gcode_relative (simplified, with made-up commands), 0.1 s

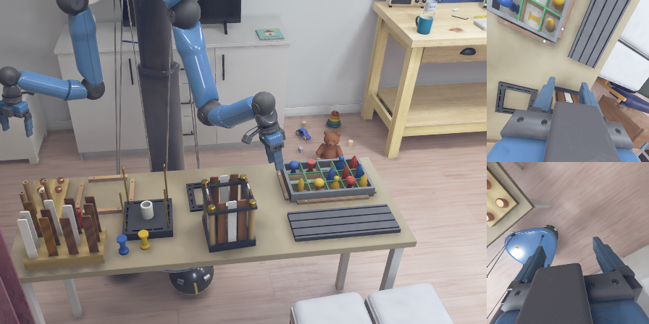R 311 -410 161, 8 -7 -99, 0 -100 7, 94. L 306 613 226, 2 23 -97, 79 60 16, 49. Base. Camera 1648 875 1226, -78 -22 -59, -28 96 1

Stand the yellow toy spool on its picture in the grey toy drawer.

T2 G91 G1 X20.2 Y-11.2 Z4.4 A0.2 B-1.2 C-0.4 S49.0
